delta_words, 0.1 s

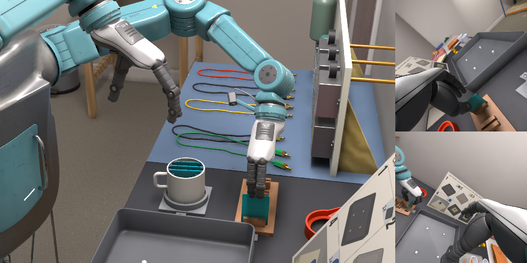R -85 424 823, 0 100 0, 87 0 -49, 96, tips 15 -12 123, 21 106 124, 4 106 125. L 121 683 958, -1 100 -7, 18 7 98, 24, tips 15 -27 125, 21 -66 125, 4 -66 125. Base. Camera 788, 0 50 87, 100 0 0

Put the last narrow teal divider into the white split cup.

R right 0 L down 12 close 11t500493500i500504500m500505500 B500500500
